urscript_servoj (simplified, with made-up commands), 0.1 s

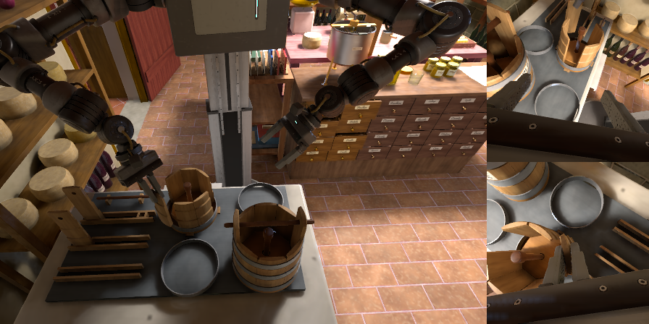R joints 67 57 -99 116 -37 -28 -89, 479 -268 192, 37 31 -87, 64 -77 0, 11. L joints 78 43 -117 121 -13 -10 -115, 416 75 255, 11 -76 -64, -99 -14 0, 110. Torso joints 938. Base. Camera 973 -92 774, -71 10 -70, 16 99 -1
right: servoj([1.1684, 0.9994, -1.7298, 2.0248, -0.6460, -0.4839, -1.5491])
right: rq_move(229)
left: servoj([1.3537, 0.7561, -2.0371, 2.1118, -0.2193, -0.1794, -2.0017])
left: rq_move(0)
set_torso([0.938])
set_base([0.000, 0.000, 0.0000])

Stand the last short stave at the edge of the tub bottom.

right: servoj([1.1594, 0.9862, -1.7297, 2.0464, -0.6512, -0.5275, -1.5029])
right: rq_move(254)
left: servoj([1.3536, 0.7551, -2.0370, 2.1125, -0.2193, -0.1811, -2.0012])
set_base([0.000, 0.000, -0.0004])
